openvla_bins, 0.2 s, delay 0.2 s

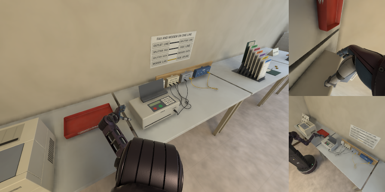R -118 121 764, 72 14 68, -52 -53 66, 81, tips 13 -11 103, 18 88 105, 3 90 105, -11 90 102, -24 88 86. Base. Head -80 39. Camera 678, 0 -78 -63

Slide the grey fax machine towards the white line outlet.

136 129 135 128 128 128 255 128 128 128 128 128 128 128 128 128 128 128 128 128 128 128 128 128 128 128 128
